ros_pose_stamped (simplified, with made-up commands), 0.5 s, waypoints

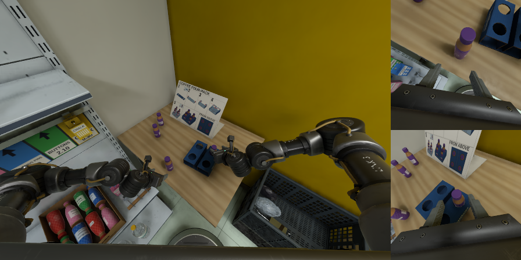R 534 -111 150, 75 24 -62, 30 -95 0, 57. L 425 194 81, 56 -17 -81, -34 -94 -4, 68. Base. Head 1 47. Camera 130 1 731, 68 1 -73, 2 -100 0
right_pose: {position: {x: 0.5341, y: -0.1112, z: 0.1501}, orientation: {x: -0.889, y: -0.138, z: -0.432, w: 0.067}}
right_gripper: {position: 0.0573}
left_pose: {position: {x: 0.4254, y: 0.1942, z: 0.0807}, orientation: {x: 0.936, y: -0.172, z: 0.304, w: 0.036}}
left_gripper: {position: 0.0684}
base: {forward: 0.0000, left: 0.0000, turn_left: 0.000}
head: {pan: 0.018, tilt: 0.817}

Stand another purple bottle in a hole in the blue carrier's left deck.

right_pose: {position: {x: 0.5302, y: -0.1048, z: 0.1609}, orientation: {x: -0.886, y: -0.150, z: -0.431, w: 0.082}}
right_gripper: {position: 0.0683}
left_pose: {position: {x: 0.4343, y: 0.2004, z: 0.0902}, orientation: {x: 0.930, y: -0.178, z: 0.319, w: 0.030}}
base: {forward: -0.0001, left: 0.0000, turn_left: 0.001}
head: {pan: 0.029, tilt: 0.817}
